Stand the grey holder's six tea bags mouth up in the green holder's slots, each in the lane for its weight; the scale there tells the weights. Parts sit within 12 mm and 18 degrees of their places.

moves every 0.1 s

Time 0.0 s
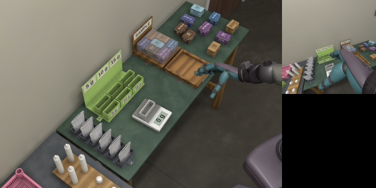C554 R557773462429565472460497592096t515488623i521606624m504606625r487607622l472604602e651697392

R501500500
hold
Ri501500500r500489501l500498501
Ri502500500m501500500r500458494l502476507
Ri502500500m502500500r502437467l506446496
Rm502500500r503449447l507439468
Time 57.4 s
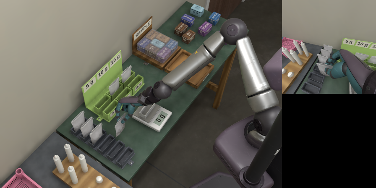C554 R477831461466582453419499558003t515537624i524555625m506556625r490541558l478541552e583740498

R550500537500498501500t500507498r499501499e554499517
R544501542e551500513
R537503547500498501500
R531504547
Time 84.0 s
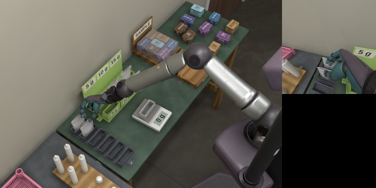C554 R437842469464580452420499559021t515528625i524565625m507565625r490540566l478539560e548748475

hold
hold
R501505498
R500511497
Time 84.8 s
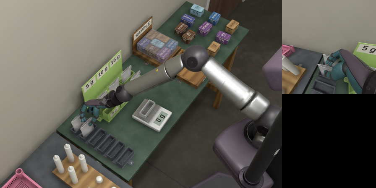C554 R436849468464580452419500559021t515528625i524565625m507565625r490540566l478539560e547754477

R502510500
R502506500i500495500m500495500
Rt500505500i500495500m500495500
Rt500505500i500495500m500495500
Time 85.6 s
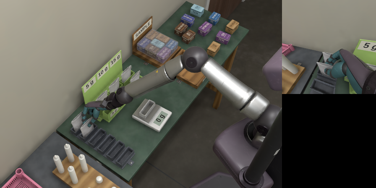C554 R436852468464580452420500559007t515536625i524557625m506558625r490540566l478539559e547757479

R501490499t501509497i499495499m500495498l501500497
R502480500t501508498r500500497
R504467500r500500497l501500498
R508459500m500496499l500500498
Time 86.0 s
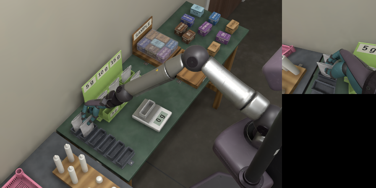C554 R436847468464580452419500559005t515537624i524556626m506556625r490540562l479539556e548752477

R519454500r500500497l500500498
R532457501
R547468503r500501498l500501498
R557482504
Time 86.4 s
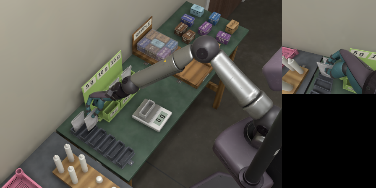C554 R445833468464580452420499560004t515537624i524556626m507556625r490540559l479540554e556738477

R562493504500499500500e558495549
R563497505500498500500r500501499l500501499
R563498507500498501500
R563499510500498501500
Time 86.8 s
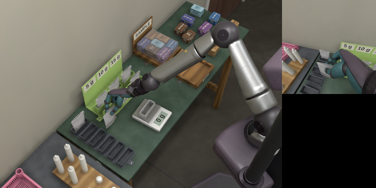C554 R466832470464580452419499559004t515537624i524556625m507556625r490541558l478541552e576738493

R561500516500498501500
R559500522500498501500
R555502526500498501500
R551503527500498501500
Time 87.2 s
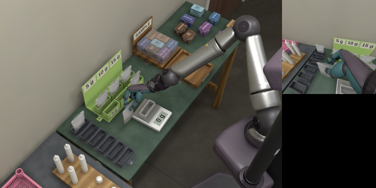C554 R485832477464580452418498558003t515537624i524556625m507556625r490541558l478541552e598741503

R539508522
R526513515500498501500
R514511507
R506506503500499500500
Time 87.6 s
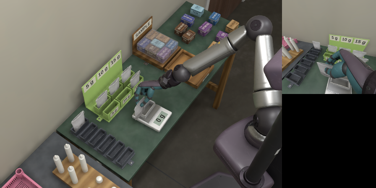C554 R496835483464579451417497556003t515537624i524556625m507556625r490541558l478541552e609745507

hold
hold
hold
R509500511
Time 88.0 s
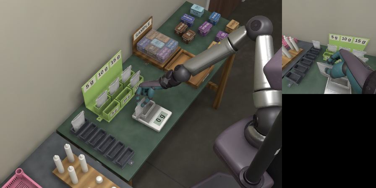C554 R496836484465580451417497556003t515537624i524556625m507556625r490541558l478541552e609745507

R516500522
R522501531
R522501531
R518504524500499501500
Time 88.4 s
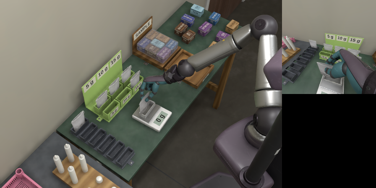C554 R502836492465580451417497556003t515537624i524556625m507556625r490541558l478541552e614743506

R513506516t500507498r500501499e507502501
R507510509
R503513503
R501516500
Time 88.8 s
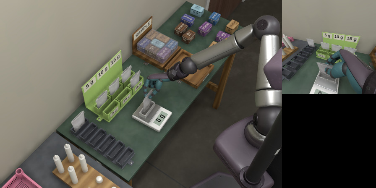C554 R505839497464579450416497555003t515538624i524556625m507556625r490542557l478541552e616745507

R501517500501500500500
R501516500
R501513499
R501508499
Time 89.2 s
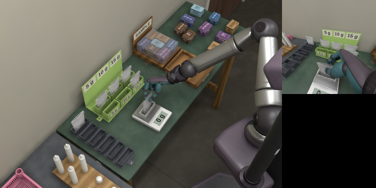C554 R505845497465580451416496555003t515538624i524556625m507556625r490542557l478541552e617751510

hold
hold
hold
Rt500505499i500498499m500498499
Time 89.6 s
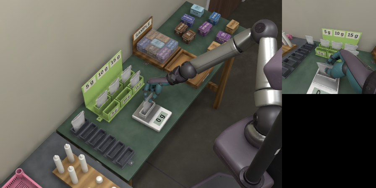C554 R505846497464580451416496555003t515538624i524556625m507556625r490542557l478541552e617753510

Rt500502500i500499500m500499500
Rt500499500i500501500m500501500
Rt500497500i500503500m500503500
Rt500495500i500505500m500505500
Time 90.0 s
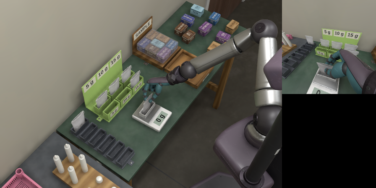C554 R505846497465580451416496555008t514535625i524558625m507558626r490542557l478541552e617753510

Rt500490500i500510500m500510500r500499504l501498502
Rt501493500i500508500m500508500l501498503
Rl501498503
Rm500501500r500498504l500500505
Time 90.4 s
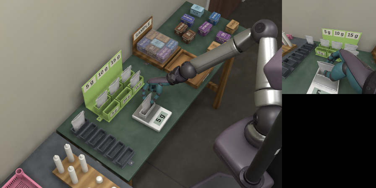C554 R505846497465580451416496555024t515528625i524566625m507567626r490541561l479539555e617753510

hold
Rr500499503
Rr500500502
Rl500500501
Rr500501501
hold
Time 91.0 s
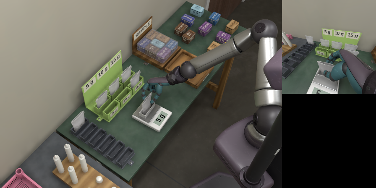C554 R505846497465580451416496555024t515527625i524566625m507567626r490540565l478539560e617753510

hold
R498500500499499498500t500501500i500498500m500498500
R496499501498499497500t500506500i500495500m500494500
R495499501498499497500i500495500
Rt500506500i500494500m500494500
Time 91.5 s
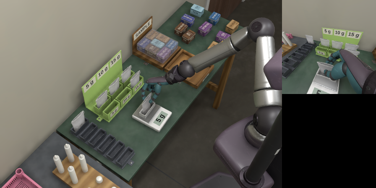C554 R504846497467580449416499554016t515531625i524562626m507562626r490540566l478539560e612749509

Rt500506500i500494500m500494500
Rt500506500i500494500m500494500
Rt500504500i500494500m500494500
Rt500504498i499498499m499498498
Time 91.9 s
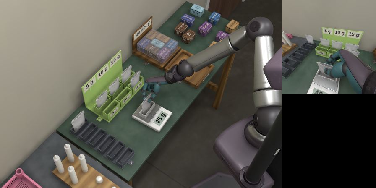C554 R504846497468580449416500554007t515535626i524557626m507557626r490540566l478539560e611748508

Rt500509496i499497498m499497497r500500498l501500498
R501498499t501511496r500500497
R501491499m500496499l501500497
R501482499t501508498i499496499r500500497
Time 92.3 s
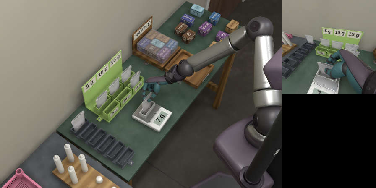C554 R504846497468580449416500554005t515537624i524557625m506557625r491540563l479539557e611747508

R499469498r500500497l500500498e496470485
R494461496
R480463491r499500497l500500498
R465473486
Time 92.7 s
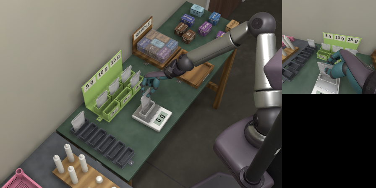C554 R502834496468580449416500554004t515537624i523557625m507556626r490540560l479540555e608736502

R451486487500501501500r500501498l500501498
R444495492500503501500
R442500500501504501500
R441502505501504501500r499501499l500501499e448512490
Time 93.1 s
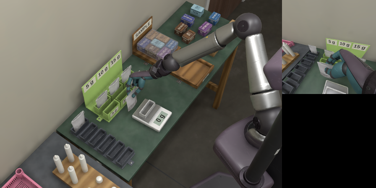C554 R484832493466580450417500556004t515538624i523556625m507556626r490541558l479540553e592734498

R443503508501504501500
R447504509501504502500
R460508507501504502500
R475512505
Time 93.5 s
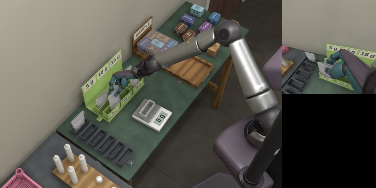C554 R465833496463580452419498559004t515538624i523556625m507556626r490542558l478541553e576739494

R489510503500503501500
hold
R500501500
hold
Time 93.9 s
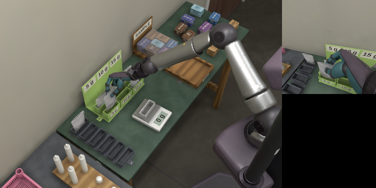C554 R462836497461579453421498561004t515538624i523556625m507556626r490542557l478541553e573743495

hold
R502503498503498503500
R502505498504497505500
R503511499504498505500
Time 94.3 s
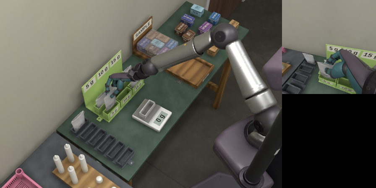C554 R462837497460579454420495560003t515538624i523556625m507556626r490542558l478541553e576746498

R502516500
R502525499
R501531499
R501531499
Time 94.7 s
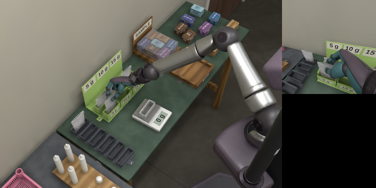C554 R462845497459579455420491559003t515538624i523556625m507556626r490542557l478541553e579757504

R502526500t500506498m499496498r500501500
R502516500
hold
hold
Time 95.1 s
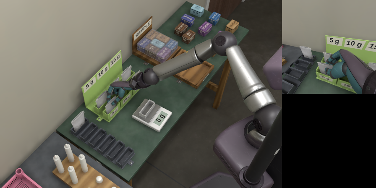C554 R462852497458579455420491559003t515537624i523556625m506556625r490542558l478541553e580765507

hold
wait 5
Rt500503499i500498499m500498499
Rt500499500i500499500m500499500
Rt500498500i500502500m500502500
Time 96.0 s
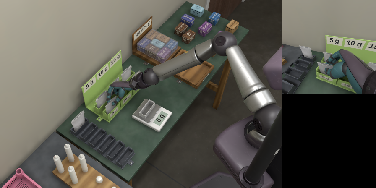C554 R462852497458579455420491559004t515536624i524556625m506556625r490542558l478541553e580765507

R501498500t500496500i500505500m500505500
R501489499t500493500i500509500m500509500r500500502l500500501
R499478498i500507500r500500503
R493464494r500500504l501497503
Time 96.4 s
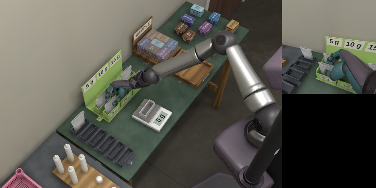C554 R462849497458579455420491559019t515530624i523564625m506564625r490542559l478541553e580762506

R483457489500500499500r500498506l501498504
R468463481499500498500r500498504l500500503e457454457
R455475475498500498500r500499503l500500503e444467448
R447490470498500498500r500500502e437485443
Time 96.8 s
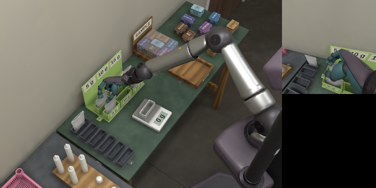C554 R453838492460579454420493559021t515529624i523565625m506565625r490540564l478540557e568748494

R444497468498500498500e436498440
R444502468498500498500l501500501e439509439
R447504470498500497500e445518441
R459509475e458522453
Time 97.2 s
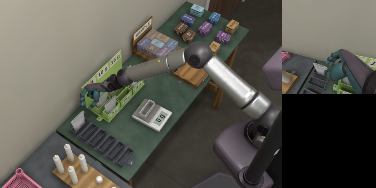C554 R433838481462579452419498559021t515528624i523565625m506565625r490540566l479539559e547749474

R473513482499500498500e470524468
R487511491e483518483
Re492510492
hold
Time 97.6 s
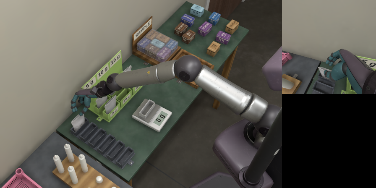C554 R426842477464579451419500559021t515528624i523565625m506565625r490541566l479539559e540755466

hold
hold
R501506498
R500512497
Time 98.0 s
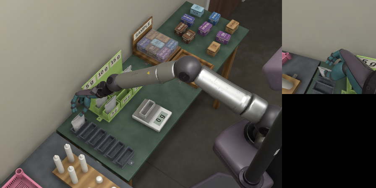C554 R426843477464579451419500559021t515528624i523565625m506565625r490541566l479539559e540755466

R499518497
R499520497e496519504
R501519498e497517504
R502516499t500505500i500496500m501495500e498515505
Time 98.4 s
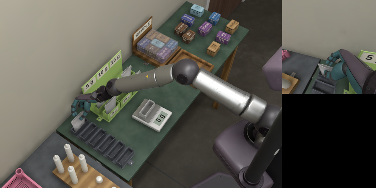C554 R425850476464579451419500559021t515529624i523565625m506565625r490541566l479539559e539760467

R502510500e498511503
R501505500t500505500i500495500m500495500e498507500
R501502500t500505500i500495500m500494500e498505499
Rt500504500i500495500m500494500e499503499
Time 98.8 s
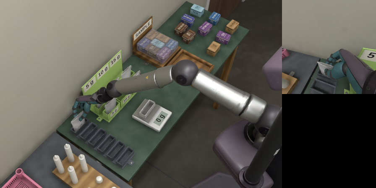C554 R425852476464579451419500559009t515534625i524559625m507558626r490541566l479539559e538763468

Rt501500500i500495500m500499500
hold
Rt500507498i500499499m499496498r500500499
R502498500t500511497i499498499m500494498r500500497l500500498
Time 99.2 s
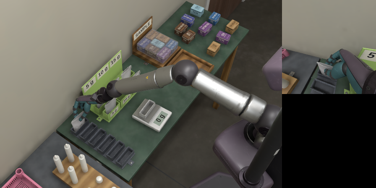C554 R425852476464579451419500559008t515534625i524557625m506557626r490541566l479539559e538763468

R502489500m500495498
R502477500t500508498i499497499r500500497l501500497
R504461499500500500500r500500497
R509450498l501501498
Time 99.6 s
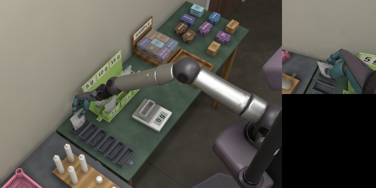C554 R426844476464579451419500559006t515536624i523557625m507556625r490540562l479539556e539758466

R522446498r500500497l500500498
R537449498
R553463498r500501497l500500498
R564479498
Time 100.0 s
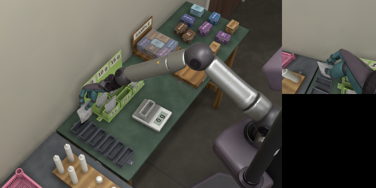C554 R438829476463579451420500560005t515536624i523557625m507556625r490541559l479540553e548740467

R570493497
R572501498500498500500r500501499l500501499
R572504499
R572504503500497501500e577517565
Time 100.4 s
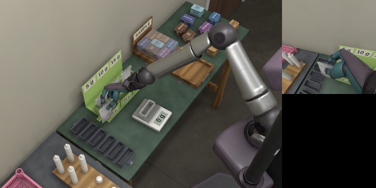C554 R462829475464580451419500559005t515537624i523557625m507556625r490542558l478541552e570734486

R571504507e576519554
R570504512500498501500
R568505516500498501500
R563508518500498501500
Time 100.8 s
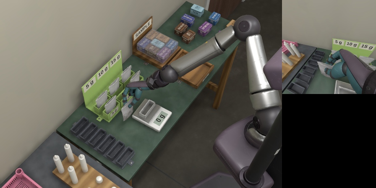C554 R485831480464579451418498557005t515537624i523557625m507556625r490542558l478541552e596740503

R550512516500498501500
R534516511500498501500
R518513506
hold
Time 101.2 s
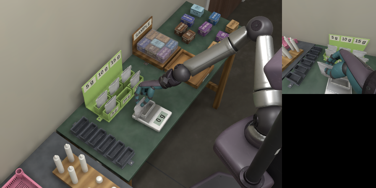C554 R496836484464579450417497556005t515537624i523557625m507556625r490542558l478541552e610746508

R503502500
hold
hold
hold
R508499511501499500500
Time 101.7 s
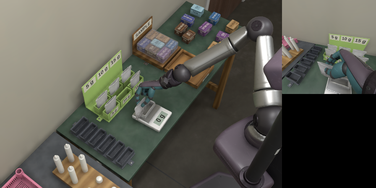C554 R496836484464579450417498555005t515537624i523557625m507556625r490542558l478541552e610747508

R516499522501497500500
R521500530501496500500
R522501530501496500500
R517504524501496500500e505495497
